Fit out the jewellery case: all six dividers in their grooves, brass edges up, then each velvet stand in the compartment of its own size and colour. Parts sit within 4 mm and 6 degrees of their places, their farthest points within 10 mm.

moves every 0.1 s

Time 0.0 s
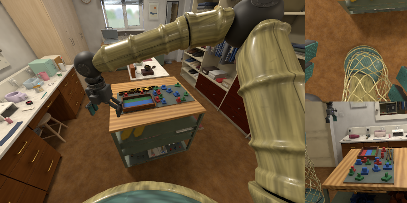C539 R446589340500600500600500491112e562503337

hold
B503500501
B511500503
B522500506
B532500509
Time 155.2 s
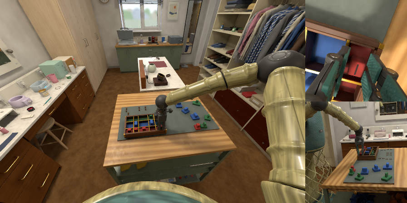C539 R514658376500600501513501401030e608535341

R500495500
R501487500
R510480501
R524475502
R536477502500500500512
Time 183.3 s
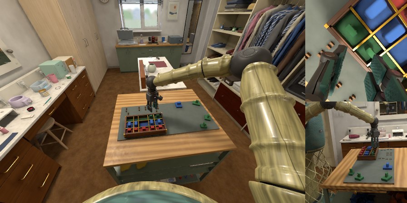C539 R501644410500600499426500433040e589535348

R546500528500477500500
R546501529501477500500
R546502529501477500500
R545502528501477500500
R545504528500477500500
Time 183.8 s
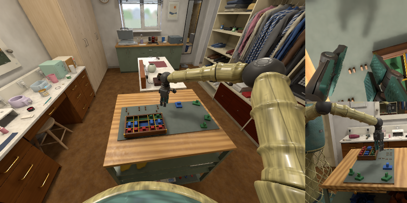C539 R526644426500600500461500408040e604544346

R545506528500477499500
R545506529501477499500
R545506529501479500500
R545506528501483500500
R543510526501488500500
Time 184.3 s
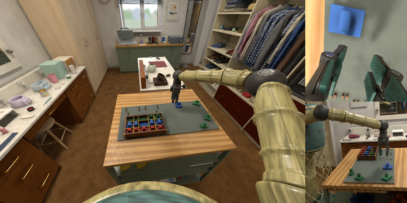C539 R548647440500600500497500400040e611554345

R537513523501492500500
R525515516
R512514508
R503509503
hold
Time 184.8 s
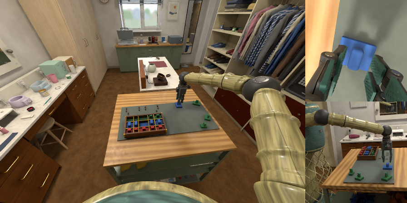C539 R563654449500600500507500400040e612561346

hold
hold
R500504499500500500494
R500507500
R500509500
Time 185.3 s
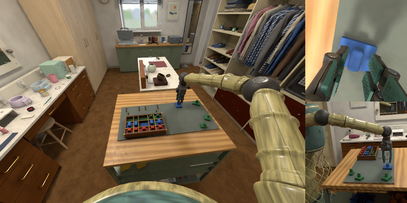C539 R563656449500600500507500400034e612562346

R500509500
R500508500500499499500
R500507500
R499505500500500500500
R500504500
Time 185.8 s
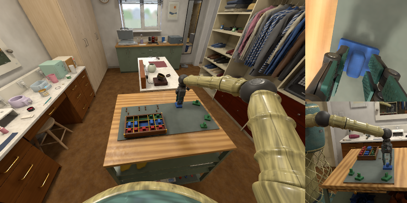C539 R563660449500600500507500400034e611564347

hold
hold
R499499499500500500466
hold
hold
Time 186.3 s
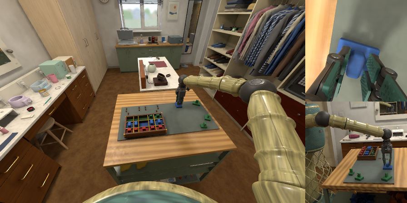C539 R563661449500600500507500400021e611564347

R500500500
hold
hold
R500491500
R499481500
R496467497
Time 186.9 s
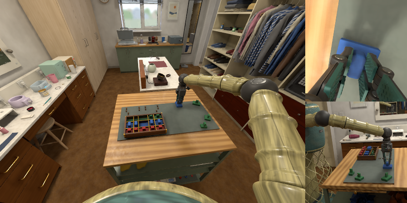C539 R563657449500600500507500400021e611562346

R490459492
R481459485500502500500
R471465478499504500500e500471494
R464475473499510500500e497472495
R459485470499517500500
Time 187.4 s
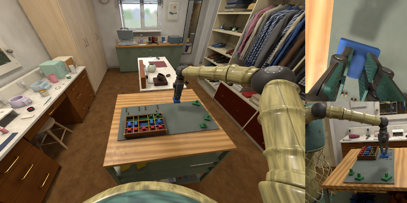C539 R551638440500600501499501400021e613548343

R458491467499523500500
R458493467500526500500
R457494467500528501500
R457496467499529501500
R457498467499529500500
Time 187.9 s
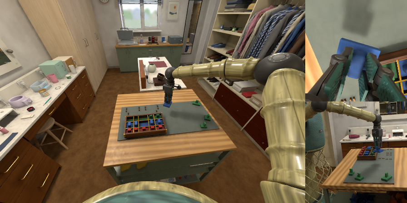C539 R531635424500600501458501409021e607536342

R458499467500529500500
R457501467500528501500
R458502467500528501500
R458504467500528500500
R458505467500529500500
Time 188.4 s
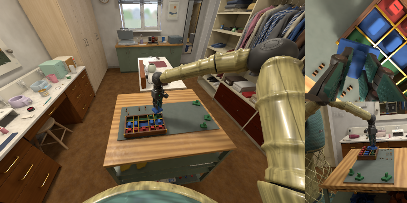C539 R506636405500600501415501448021e594526343

R458507467500527500500
R459507468500525501500
R461509470500519501500
R465510472500512500500
R476512481500506500500e475497503
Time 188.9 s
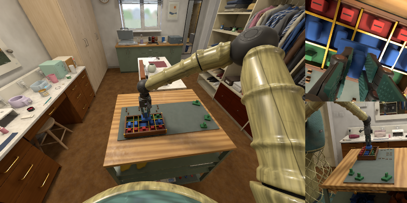C539 R485641388501600501401501485021e576519345

R487513490e486502503
R495509496e495504503
Re499502501
hold
hold
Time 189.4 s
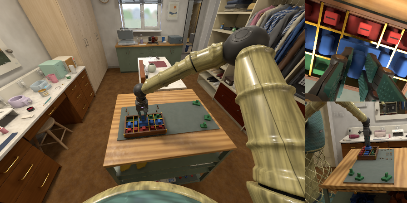C539 R481644385500600501401500486021e572520345

hold
hold
R501500501
hold
hold
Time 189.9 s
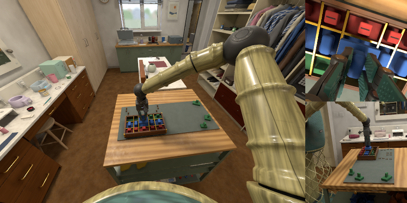C539 R482644385500600501401500486021e573520345

hold
R500502499499500500500
R500505499
R500508499
R500509500
R500509500
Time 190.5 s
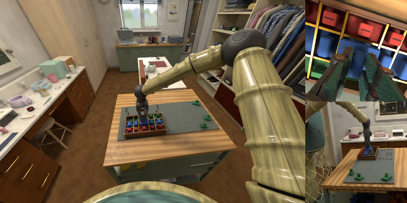C539 R482647385500600500401500486021e572522346

R499509499500500501500
R499509499
R500509500
R500510500
R500512499
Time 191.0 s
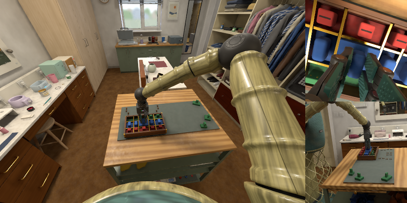C539 R482652385499600500401499486021e571525348

R500512499
R500511500
R500508500
R499505500
R499502500
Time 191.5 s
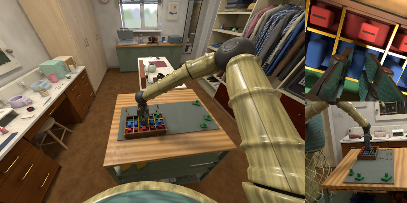C539 R482657385500600500401500486021e570528349

hold
hold
R500502500500500500510
R500502499500500500509
hold
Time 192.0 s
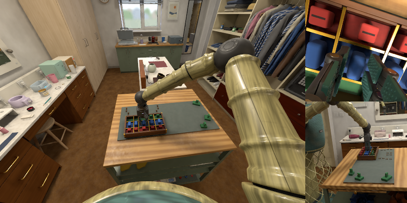C539 R482658385500600500401500486031e570528349

R500499500
R500494500
R499487500
R506480500
R518476500
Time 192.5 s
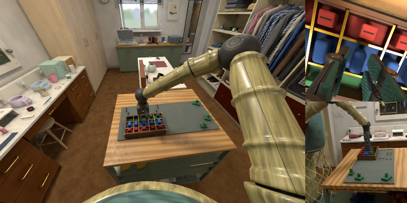C539 R484652385500600500401500486030e572525348

R532478500500501500500
R545485500
R551492500500502500500
R553493500
R552493499500502500500e540491482
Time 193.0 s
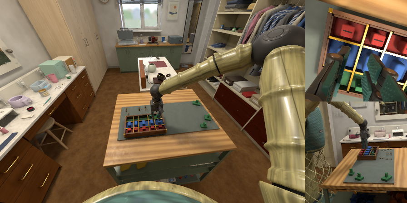C539 R509645385499600501401499489030e593519340

R552494499499503499500
R552494500499503499500
R553496500500502499500
R553497501500502500500
R552498500500503500500
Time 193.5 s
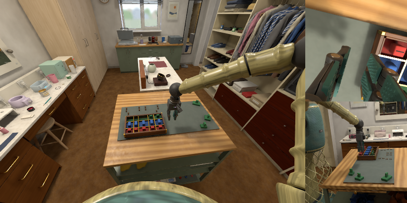C539 R537643385499600500400499494030e615517329

R553500500500503499500
R553501500500503499500
R552502499
R553503499500502499500
R552504500500503499500
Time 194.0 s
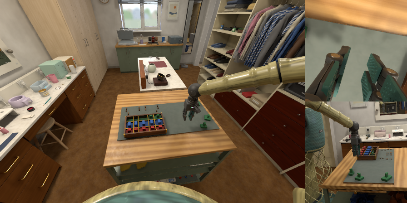C539 R566644385500600501400500498030e634520316

R552505500500503499500
R551506500500502499500
R552507500500502499500
R550509500
R546513499500501500500
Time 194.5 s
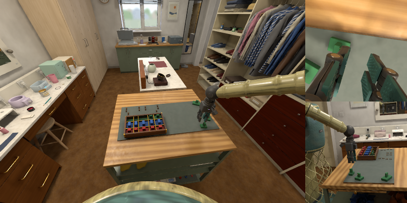C539 R594649385500600501400500502030e650525304

R535516500
R519516500
R507512500
R501505500500500499500
hold
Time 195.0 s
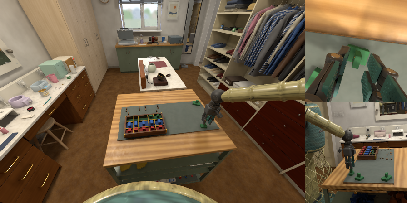C539 R602655385500600500400500502030e654530301

hold
hold
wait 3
R498499500
hold
hold
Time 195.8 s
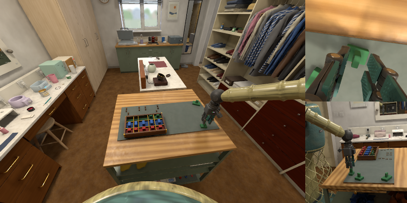C539 R601655385500600500400500502030e654530301

hold
R499504499500500500494
R499508499
R499509500
R499509500
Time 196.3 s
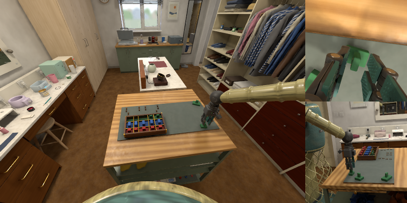C539 R601657385500600500400500502030e653531302

R499509499
R500509499
R500506500
R499504500
hold
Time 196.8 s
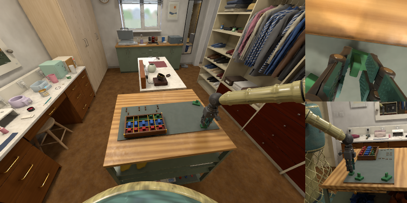C539 R601661385500600500400500503024e653533304

hold
R500499500500500500476
hold
hold
hold
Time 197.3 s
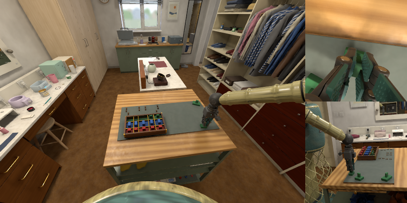C539 R601661385500600500400500503011e653533304

hold
hold
R499492500
R498481500
R495468500
R489459501
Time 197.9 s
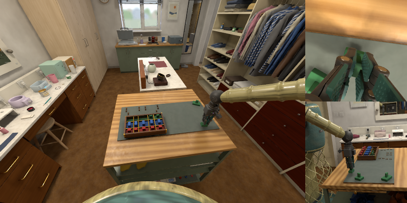C539 R600654385500600501400500502011e653529301

R477459502
R465465504499498499500
R455477505499493499500
R450486505500489500500
R448492505500485501500
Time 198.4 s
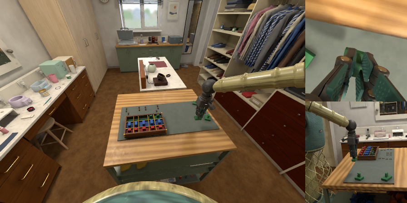C539 R582638387501600500400501493011e645520306

R448493505500480501500
R447495505500477501500
R446495505500476501500
R447496505500476500500
R447497505500475500500
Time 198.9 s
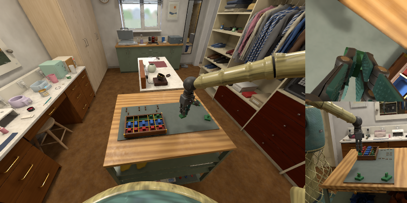C539 R556636389501600500409501458011e630519320

R447498505500475501500
R447499505500476501500
R447500505500476501500
R447500505500476501500
R447502505500476500500
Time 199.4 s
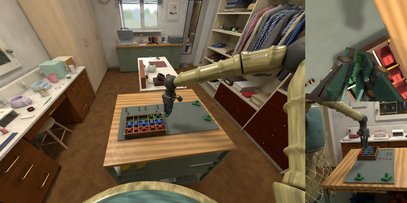C539 R525635392500600500441500419011e612522333

R447502505501475500500
R447504505500475501500
R448504505500476501500
R448506504500476501500
R447505505501477501500
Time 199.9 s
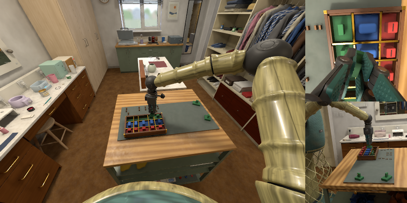C539 R496637395500600499484500401011e592529345

R447505505501480500500
R447506504501482500500
R451508504500487500500
R456510504500492501500
R470511503
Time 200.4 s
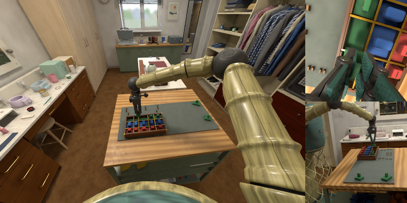C539 R469641397501600499512499401011e570537353

R484512501
R495507501
hold
R500500500
hold
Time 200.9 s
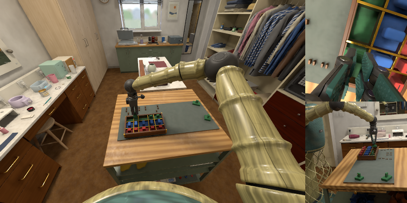C539 R465644398500600500513500401011e566540354

hold
hold
R501500499
hold
R501500500
hold
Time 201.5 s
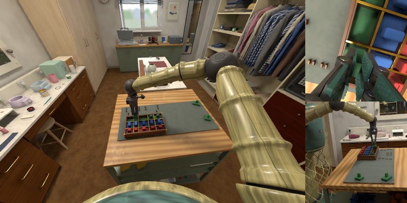C539 R465644398500600500513500401011e566540354

hold
hold
R500502500500499499500
R500505500
R500508500
R500510500
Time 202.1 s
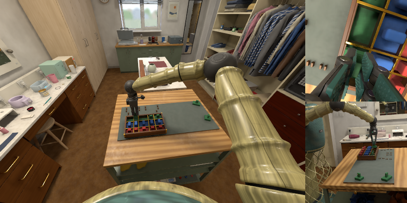C539 R465646398501600500514500401011e565541354

R501510499
R500508499
R500508500
R500509500
R500511500
